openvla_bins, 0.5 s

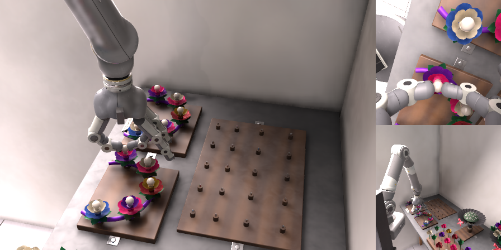R -145 55 1064, 0 79 61, 99 -7 10, 8, tips 0 -18 157, 30 99 175, 0 14 160, -30 99 175. Base. Camera 1565, 0 -79 -61

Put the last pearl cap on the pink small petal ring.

128 129 129 128 128 128 17 128 124 130 128 128 128 128 133 130 128 128 128 128 128 128
